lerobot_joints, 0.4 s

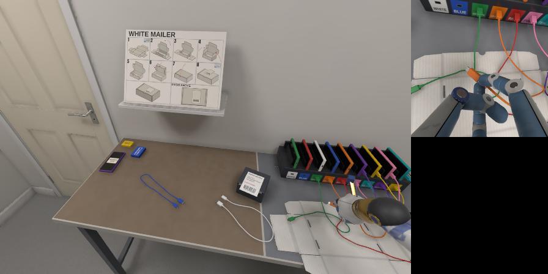R joints 100 79 96 125 78 -59 -32, 495 -253 109, 60 -11 -79, -39 -91 -17, 13, tips 0 28 101, 7 3 144, -6 4 144. Torso joints 530. Base. Camera 26 165 719, 79 13 -60, 17 -99 0
{"j1.pos": 100.4, "j2.pos": 79.3, "j3.pos": 96.3, "j4.pos": 125.1, "j5.pos": 77.9, "j6.pos": -59.1, "j7.pos": -31.5, "grip.pos": 9, "thumb_x.pos": 0.0, "thumb_y.pos": 28.0, "thumb_z.pos": 101.4, "index_x.pos": 6.9, "index_y.pos": 3.2, "index_z.pos": 144.2, "middle_x.pos": -6.4, "middle_y.pos": 3.5, "middle_z.pos": 143.8, "t1.pos": 529.8, "forward.pos": 0.0, "left.pos": 0.0, "turn_left.pos": 0.0}

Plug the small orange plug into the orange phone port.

{"j1.pos": 95.0, "j2.pos": 80.1, "j3.pos": 91.1, "j4.pos": 127.8, "j5.pos": 50.8, "j6.pos": -64.0, "j7.pos": -10.6, "grip.pos": 0, "thumb_x.pos": 0.0, "thumb_y.pos": 28.7, "thumb_z.pos": 101.9, "index_x.pos": 2.3, "index_y.pos": 2.2, "index_z.pos": 141.7, "middle_x.pos": -2.1, "middle_y.pos": 2.7, "middle_z.pos": 141.5, "t1.pos": 530.8, "forward.pos": 0.1, "left.pos": 0.0, "turn_left.pos": 0.0}
